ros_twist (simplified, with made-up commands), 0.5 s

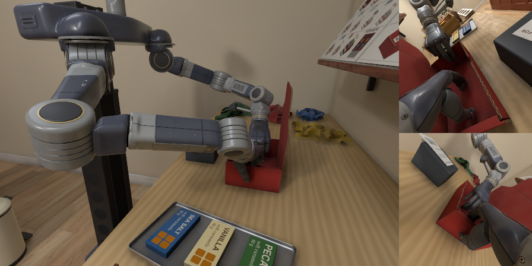R 497 -130 42, 21 23 -95, 1 97 24, 9, tips 15 32 123, 23 55 125, 6 56 124, -10 45 57, -22 42 51. L 502 27 17, 1 0 -100, -2 100 0, 56, tips 14 -11 124, 23 -87 125, 6 -78 124, -10 -40 62, -21 -39 55. Base. Camera 525 -715 378, -27 90 -34, 96 28 -1

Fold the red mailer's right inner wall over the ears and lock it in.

right_twist: {linear: {x: 0.002, y: 0.001, z: 0.030}, angular: {x: -0.18, y: 0.01, z: 0.00}}
right_gripper: {position: 0.000}
right_thumb: {thumb_x: 0.006, thumb_y: 0.051, thumb_z: -0.026}
right_index: {index_x: -0.005, index_y: -0.027, index_z: -0.013}
right_middle: {middle_x: -0.001, middle_y: -0.026, middle_z: -0.012}
right_ring: {ring_x: 0.000, ring_y: 0.000, ring_z: 0.000}
right_little: {little_x: 0.000, little_y: 0.000, little_z: 0.000}
left_twist: {linear: {x: 0.001, y: -0.001, z: -0.001}, angular: {x: 0.00, y: 0.00, z: 0.00}}
left_gripper: {position: 0.054}
left_thumb: {thumb_x: -0.001, thumb_y: 0.016, thumb_z: 0.002}
left_index: {index_x: 0.001, index_y: -0.006, index_z: 0.001}
left_middle: {middle_x: 0.000, middle_y: -0.006, middle_z: 0.002}
left_ring: {ring_x: 0.000, ring_y: -0.002, ring_z: -0.001}
left_little: {little_x: -0.002, little_y: 0.000, little_z: 0.000}
cmd_vel: {linear: {x: 0.000, y: 0.000}, angular: {z: 0.000}}
